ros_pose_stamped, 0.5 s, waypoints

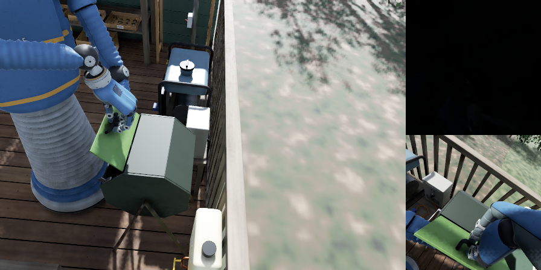R 562 155 507, -24 -23 -94, 66 67 -33, 0, tips 27 62 198, 37 86 199, 7 86 199, -22 90 193. L 624 290 27, -6 3 -100, -9 -100 -2, 61, tips 28 -31 198, 41 -118 200, 11 -118 199, -18 -65 106. Camera 1316 -150 1320, -43 50 -75, 67 74 11
right_pose: {position: {x: 0.5622, y: 0.1545, z: 0.5072}, orientation: {x: -0.375, y: -0.912, z: 0.153, w: 0.066}}
right_gripper: {position: 0.0000}
right_thumb: {thumb_x: 0.0265, thumb_y: 0.0623, thumb_z: 0.1977}
right_index: {index_x: 0.0369, index_y: 0.0863, index_z: 0.1988}
right_middle: {middle_x: 0.0071, middle_y: 0.0858, middle_z: 0.1987}
right_ring: {ring_x: -0.0216, ring_y: 0.0900, ring_z: 0.1932}
left_pose: {position: {x: 0.6240, y: 0.2904, z: 0.0275}, orientation: {x: -0.998, y: 0.045, z: 0.033, w: 0.013}}
left_gripper: {position: 0.0612}
left_thumb: {thumb_x: 0.0280, thumb_y: -0.0309, thumb_z: 0.1984}
left_index: {index_x: 0.0414, index_y: -0.1177, index_z: 0.1995}
left_middle: {middle_x: 0.0110, middle_y: -0.1182, middle_z: 0.1993}
left_ring: {ring_x: -0.0184, ring_y: -0.0645, ring_z: 0.1064}

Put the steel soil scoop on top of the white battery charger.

right_pose: {position: {x: 0.5631, y: 0.1551, z: 0.5067}, orientation: {x: -0.377, y: -0.911, z: 0.154, w: 0.064}}
right_thumb: {thumb_x: 0.0263, thumb_y: 0.0790, thumb_z: 0.1921}
right_index: {index_x: 0.0368, index_y: 0.0777, index_z: 0.1955}
right_middle: {middle_x: 0.0076, middle_y: 0.0777, middle_z: 0.1946}
right_ring: {ring_x: -0.0220, ring_y: 0.0882, ring_z: 0.1925}
left_pose: {position: {x: 0.6237, y: 0.2881, z: 0.0250}, orientation: {x: -0.999, y: 0.041, z: 0.030, w: 0.013}}
left_gripper: {position: 0.0547}
left_thumb: {thumb_x: 0.0262, thumb_y: -0.0351, thumb_z: 0.1982}
left_index: {index_x: 0.0414, index_y: -0.1137, index_z: 0.1995}
left_middle: {middle_x: 0.0110, middle_y: -0.1137, middle_z: 0.1993}
left_ring: {ring_x: -0.0183, ring_y: -0.0647, ring_z: 0.1056}
